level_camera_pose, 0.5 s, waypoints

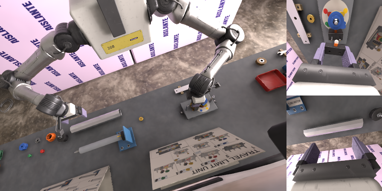R -477 628 215, 0 100 0, -96 0 -29, 94. L 152 716 302, 0 100 0, 10 0 -100, 48. Base. Camera 851, -16 89 44, 98 18 0
R381657304500600500404500471094 L538679326500600500510500400048 B500500500

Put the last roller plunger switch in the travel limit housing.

L541683325500600500529500404039
